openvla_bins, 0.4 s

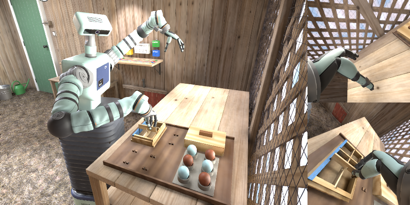R -11 121 865, 7 92 40, 54 -37 76, 0, tips 14 31 105, 19 41 105, 4 44 105. L 119 -311 1043, 3 90 43, -99 -3 13, 81, tips 13 10 103, 18 -89 104, 3 -90 105. Base. Camera 550, -2 -91 -42

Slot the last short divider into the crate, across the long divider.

127 132 130 127 128 125 0 128 128 128 128 128 128 128 128 128 128 128 128 128 128 128 255 128 128 128 128 128 128 128 128 128 128 128 128
